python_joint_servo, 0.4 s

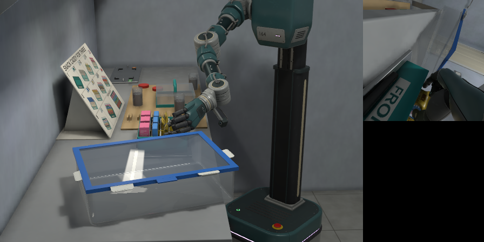R joints 69 -9 -96 41 1 -56 18, 768 88 78, 65 -67 -37, 70 71 -7, 35, tips 15 13 124, 15 82 126, 7 43 74, -10 40 66, -21 39 60. Torso joints 686. Base. Camera 1830 1192 644, -67 -66 -33, -70 72 -2
arm.servo_j([1.213, -0.164, -1.672, 0.709, 0.010, -0.981, 0.306])
arm.gripper.move(0.035)
arm.move_thumb(0.015, 0.013, 0.124)
arm.move_index(0.015, 0.082, 0.126)
arm.move_middle(0.007, 0.043, 0.074)
arm.move_ring(-0.010, 0.040, 0.066)
arm.move_little(-0.021, 0.039, 0.060)
torso.move(0.686)
base.move(0.000, 0.000, 0.000)

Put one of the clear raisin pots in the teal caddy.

arm.servo_j([1.275, 0.023, -1.619, 1.113, 0.145, -1.166, 0.261])
arm.gripper.move(0.034)
arm.move_index(0.015, 0.082, 0.125)
